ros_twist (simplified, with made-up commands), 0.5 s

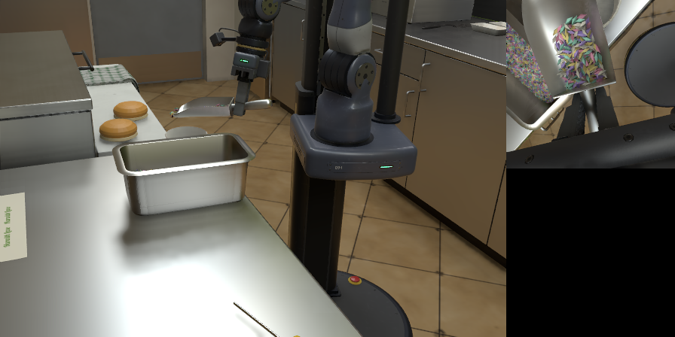R 239 -279 142, 16 -19 -97, -95 25 -21, 16. Camera 1352 -358 517, -90 9 -42, 9 100 2

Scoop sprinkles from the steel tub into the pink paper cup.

twist: {linear: {x: -0.024, y: 0.008, z: -0.029}, angular: {x: 0.23, y: -0.06, z: -0.07}}
gripper: {position: 0.000}
